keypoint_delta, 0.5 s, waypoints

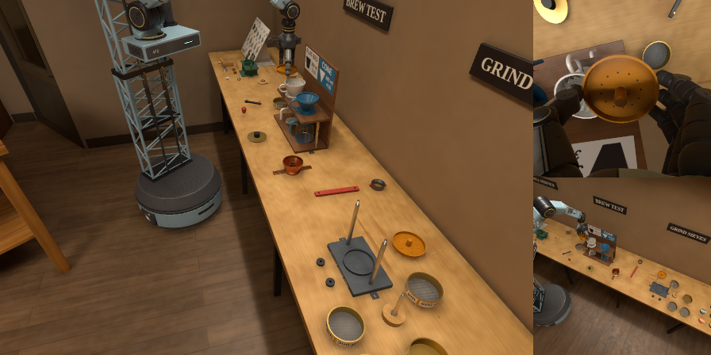R 109 637 1722, -1 100 0, 1 0 100, 110, tips 0 -70 176, 30 56 178, 0 64 178, -30 55 178. Base. Camera 1738, 0 63 77, 100 0 0

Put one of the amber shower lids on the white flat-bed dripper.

R520484416501500514499500486t500515501i500491499m500493500r500491499 B500500500
